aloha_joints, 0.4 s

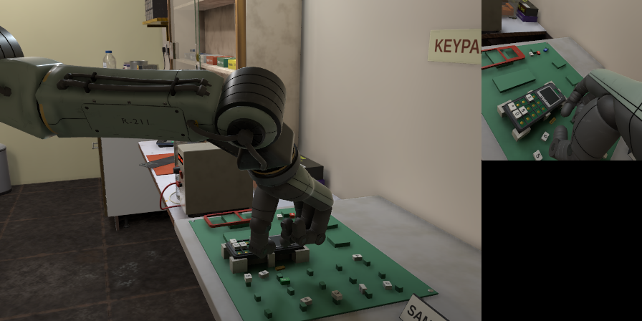R joints 15 0 89 34 -76 -55, 496 20 39, -14 11 -98, 77 63 -4, 7, tips 22 37 128, 24 76 131, 8 52 90, -13 48 80. Torso joints 826. Base. Camera 397 -592 342, 7 96 -26, 100 -8 -1
[0.259, 0.002, 1.551, 0.591, -1.335, -0.959, 0.07, 0.022, 0.037, 0.128, 0.024, 0.076, 0.131, 0.008, 0.052, 0.090, -0.013, 0.048, 0.080, 0.826, 0.000, 0.000, 0.000]

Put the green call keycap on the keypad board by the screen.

[0.299, -0.033, 1.583, 0.548, -1.233, -0.720, 0.07, 0.022, 0.037, 0.128, 0.024, 0.075, 0.130, 0.008, 0.052, 0.089, -0.013, 0.048, 0.080, 0.826, 0.000, 0.000, 0.000]
